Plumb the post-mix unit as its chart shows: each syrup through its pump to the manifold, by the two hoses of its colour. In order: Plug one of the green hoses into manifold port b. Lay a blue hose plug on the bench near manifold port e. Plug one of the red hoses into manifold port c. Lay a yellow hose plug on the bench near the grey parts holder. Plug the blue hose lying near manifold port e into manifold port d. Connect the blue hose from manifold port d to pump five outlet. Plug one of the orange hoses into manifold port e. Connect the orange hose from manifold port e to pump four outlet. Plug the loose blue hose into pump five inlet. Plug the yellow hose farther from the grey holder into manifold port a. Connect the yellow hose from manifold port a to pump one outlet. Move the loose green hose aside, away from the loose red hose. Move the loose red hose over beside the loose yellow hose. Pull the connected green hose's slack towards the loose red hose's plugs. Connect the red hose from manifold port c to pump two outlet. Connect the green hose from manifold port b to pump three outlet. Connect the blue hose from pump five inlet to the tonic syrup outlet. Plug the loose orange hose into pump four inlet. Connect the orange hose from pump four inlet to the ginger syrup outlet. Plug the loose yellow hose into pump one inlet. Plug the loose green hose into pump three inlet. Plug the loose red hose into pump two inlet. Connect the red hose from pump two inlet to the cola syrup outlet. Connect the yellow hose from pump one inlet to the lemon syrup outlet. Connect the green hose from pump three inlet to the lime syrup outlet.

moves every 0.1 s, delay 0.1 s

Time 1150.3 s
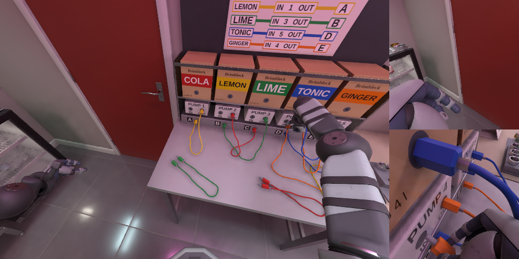C544 R624627387483576563589539477004t512527605i513552606m506536561r491534554e584567301 L396614319538577552581500441016t513481605i513440605m506464562r492466556e374595223 E500545

hold
hold
hold
Rt501502500
hold
hold
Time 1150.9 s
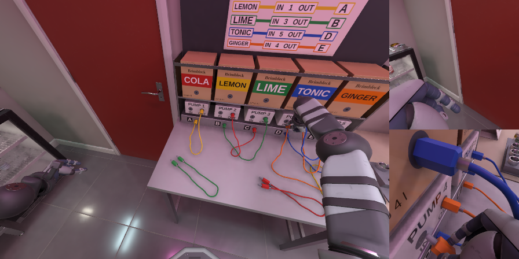C544 R624628387483576563589539477003t512528605i513551606m506536561r491534554e584567301 L396614319538577552581500441016t513481605i513440605m506464562r492466556e374595223 E500545

hold
R496504492500501497500
R490508485500502494500
R486511481501502493500
R484514479501502491500
